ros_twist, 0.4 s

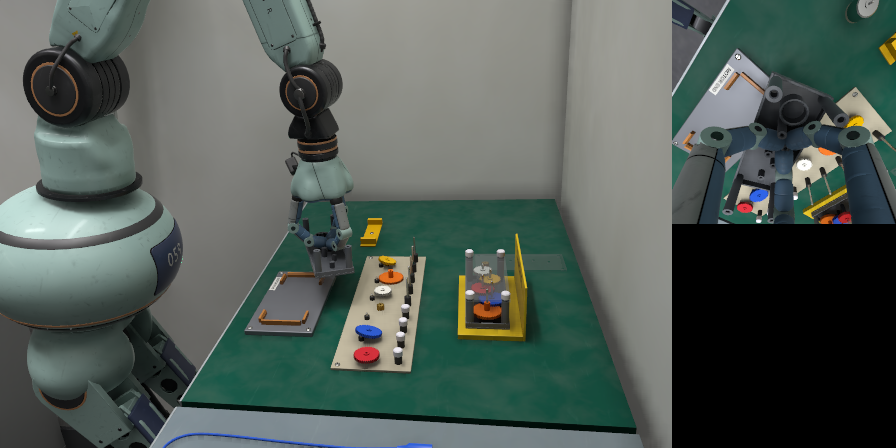R 353 -80 65, 1 1 -100, 100 7 1, 3, tips 0 -8 132, 9 5 132, -9 5 132. Base. Camera 426 -980 475, -6 92 -38, 100 3 -8

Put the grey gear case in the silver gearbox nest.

twist: {linear: {x: -0.105, y: -0.085, z: -0.071}, angular: {x: 0.00, y: 0.00, z: -0.88}}
gripper: {position: 0.000}
thumb: {thumb_x: 0.000, thumb_y: 0.000, thumb_z: 0.000}
index: {index_x: 0.000, index_y: 0.000, index_z: 0.000}
middle: {middle_x: 0.000, middle_y: 0.000, middle_z: 0.000}
cmd_vel: {linear: {x: 0.000, y: 0.000}, angular: {z: 0.000}}
